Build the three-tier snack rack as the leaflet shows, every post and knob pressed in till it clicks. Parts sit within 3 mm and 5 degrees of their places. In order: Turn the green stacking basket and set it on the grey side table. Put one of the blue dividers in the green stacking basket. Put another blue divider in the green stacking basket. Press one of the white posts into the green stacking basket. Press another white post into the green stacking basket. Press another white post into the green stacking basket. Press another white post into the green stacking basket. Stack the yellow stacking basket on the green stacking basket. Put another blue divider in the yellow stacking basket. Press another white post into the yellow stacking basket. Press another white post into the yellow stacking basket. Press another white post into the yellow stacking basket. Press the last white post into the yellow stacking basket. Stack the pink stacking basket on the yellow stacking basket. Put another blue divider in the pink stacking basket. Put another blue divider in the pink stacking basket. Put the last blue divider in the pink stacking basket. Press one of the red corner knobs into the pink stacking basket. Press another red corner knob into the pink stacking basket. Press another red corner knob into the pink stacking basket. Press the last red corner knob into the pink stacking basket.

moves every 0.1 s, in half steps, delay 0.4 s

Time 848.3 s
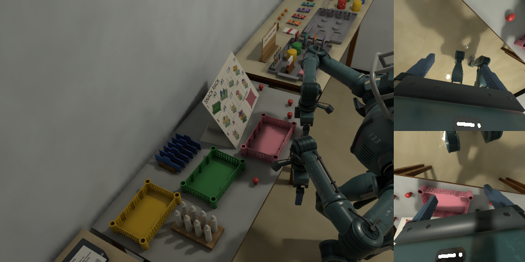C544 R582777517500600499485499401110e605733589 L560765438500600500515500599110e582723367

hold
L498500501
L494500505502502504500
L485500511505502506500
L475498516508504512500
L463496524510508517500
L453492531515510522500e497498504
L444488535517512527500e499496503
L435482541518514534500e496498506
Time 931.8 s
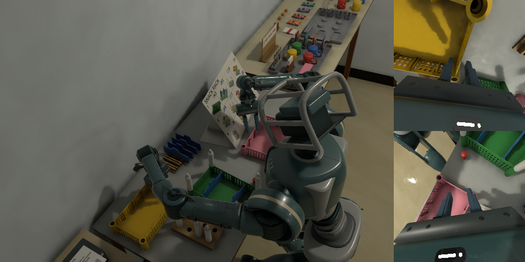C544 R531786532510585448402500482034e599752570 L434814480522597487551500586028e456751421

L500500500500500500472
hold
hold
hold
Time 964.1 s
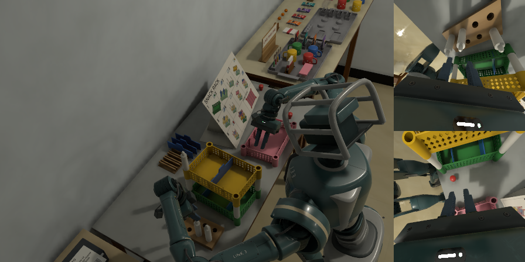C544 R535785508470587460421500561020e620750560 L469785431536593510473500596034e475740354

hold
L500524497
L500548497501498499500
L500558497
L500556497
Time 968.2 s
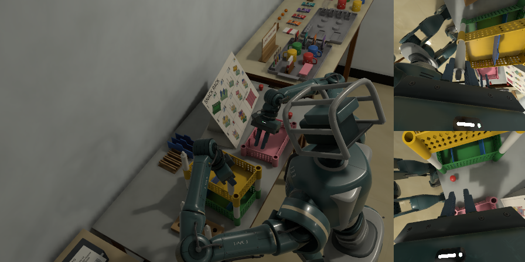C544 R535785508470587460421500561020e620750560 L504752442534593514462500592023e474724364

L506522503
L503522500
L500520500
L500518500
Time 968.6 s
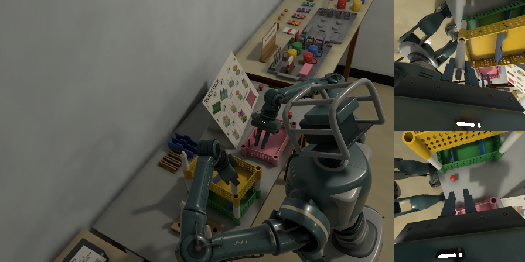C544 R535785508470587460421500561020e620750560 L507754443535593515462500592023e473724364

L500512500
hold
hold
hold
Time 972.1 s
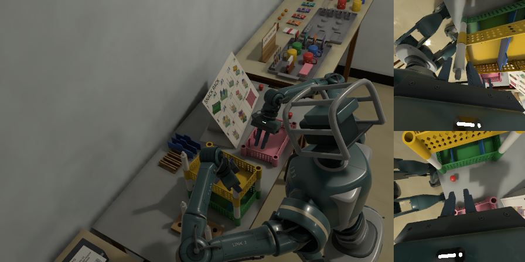C544 R534785508470587460421500561020e619750560 L508762443535593515462500593034e473728364

L433478455500506500500e511508458
L417504443500508500500e512524448
L414528443500508500500e512532451
L421552447499506499500e512536457
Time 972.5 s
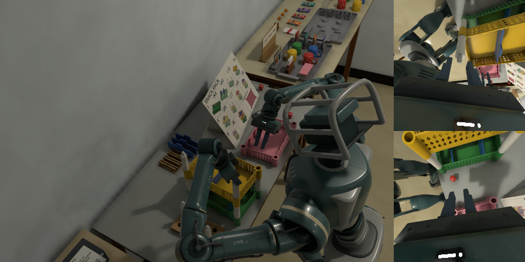C544 R535785508470587460421500561020e619750560 L507750443535593515462499593034e473724365

L431570454497506500500e512536460
L452586467499508501500
L472598480499508501500
L488602489499506501500
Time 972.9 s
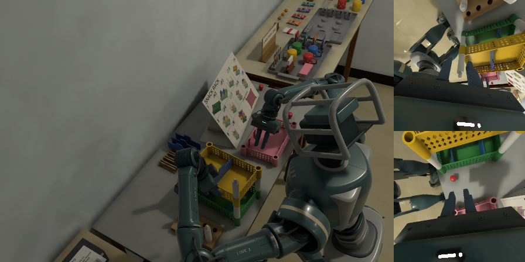C544 R535785508470587460421500561020e620750560 L489752431536592513467499594034e476728355

L497594497500506500500
L500576500501506501500
L500554500
L501528499
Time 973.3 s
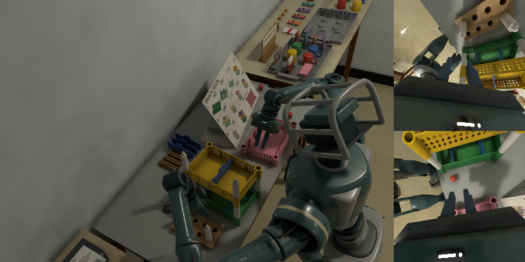C544 R535785508470587460421500561020e620750560 L479772425537593510472500596034e478737348

hold
hold
hold
hold
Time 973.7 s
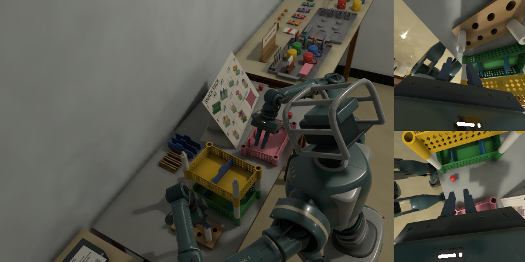C544 R535785508470587460421500561020e620750560 L479787424536593510475500597034e478742347

hold
L500524500500502500500
L500548500e499510499
L500558500e500510500
L500556500501500499500
L500546500
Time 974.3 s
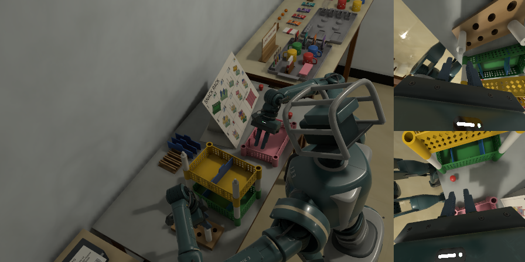C544 R535785508470587460421500561020e620750560 L479788424536593510475499597034e478743347

L500536500
L500518500
L500506500
hold
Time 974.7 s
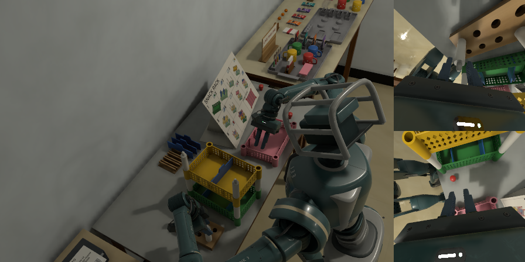C544 R535785508470587460421500561020e620750560 L479800424537592510476500597034e478745347

hold
L500500500500500500466
hold
hold
hold
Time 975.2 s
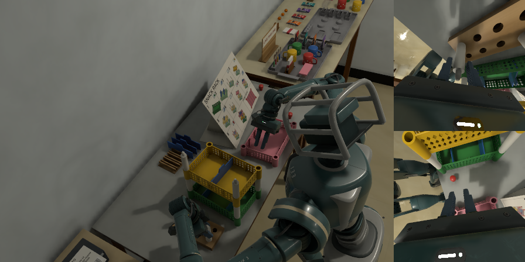C544 R535785508470587460421500561020e620750560 L479803424537592510476499597034e478747347

L500494500
L500470500
L500442500499498501500
L501414501499484501500
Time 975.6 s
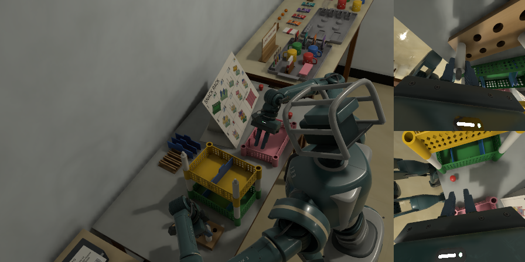C544 R535785508470587460421500561020e620750560 L479803424537592510476499597023e478747347

L507398504499470499500
L527398506499464499500
L550408508500462500500e515468481
L575428509500462500500
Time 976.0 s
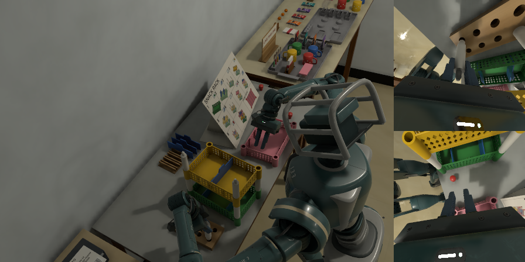C544 R534785508470587460421500561020e620750560 L479795424536593510474500597023e479745346

L593448511500462500500
L600462512501462499500
L601468517501462499500
L596470531499462499500
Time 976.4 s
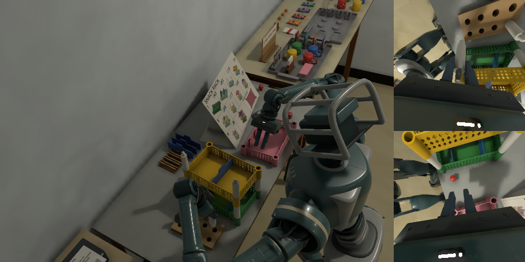C544 R535785508470587460421500561020e620750560 L487773426532593520449499586023e481739343

L591470548499462499500e472446558
L574470570501462499500e469430588
L557470589501462499500e470424610
L539472603501462499500e480424623
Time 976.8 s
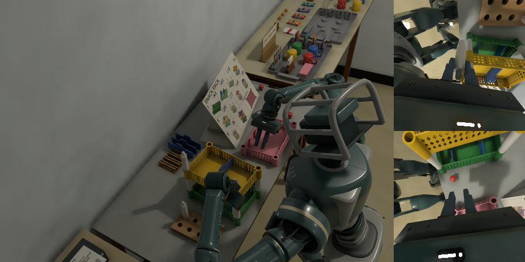C544 R535785508470587460421500561020e619750560 L509765429525593528426499568023e483735341

L528472606500462500500
L522474601501464501500
L519476595503466500500
L513482577503474500500
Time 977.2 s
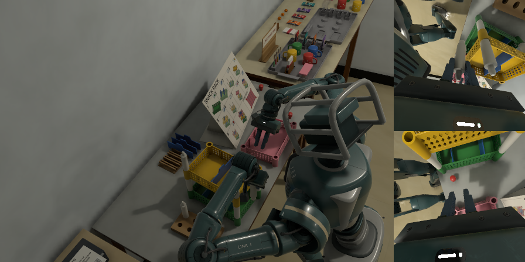C544 R534785508470587460421500561020e619750560 L524759444517593533410500544023e476720359

L511486556501480501500
L506492529
L502498510
L499500501501500499500
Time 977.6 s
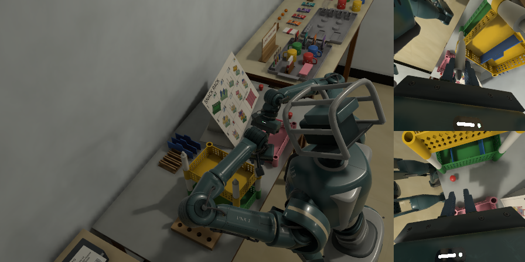C544 R535785508470587460421500561020e619750560 L529753465508593536402500520023e478706384

hold
hold
L502506513
L504512522
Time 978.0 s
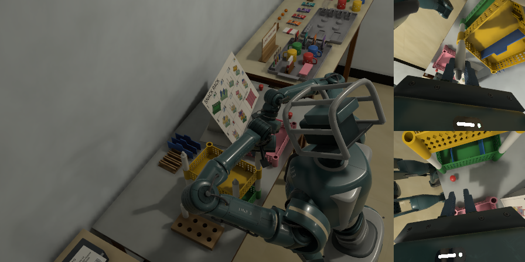C544 R534785508470587460421500561020e620750560 L530752470505593537401500514023e480702391

L504516522503500500500
L502518515e501500511
L502522507e500500506
L501524501
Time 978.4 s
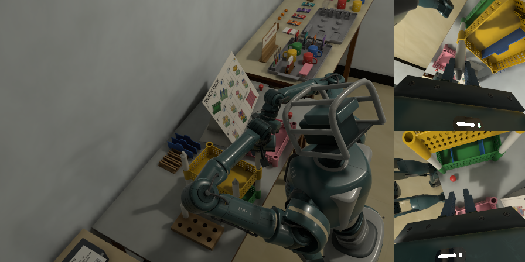C544 R534785508470587460421500561020e620750560 L530753472505593537401500514023e480702392

L500520500
L500516500
L500510500
hold
